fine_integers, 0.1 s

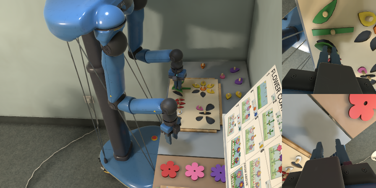R 309 -301 72, 0 0 -100, -54 -84 0, 35. L 291 109 64, 0 1 -100, 98 -21 0, 10. Base. Camera 496 -1203 1185, -24 72 -65, 97 21 -13
30929,-30057,7202,30122,-8844,-9,3450,29107,10935,6368,-24441,-19673,-137,1039,0,0,0

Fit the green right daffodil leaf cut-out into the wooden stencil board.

30934,-30034,7207,30123,-8844,-7,3450,29062,10537,4744,-24277,-19922,56,0,-7,-1,-6
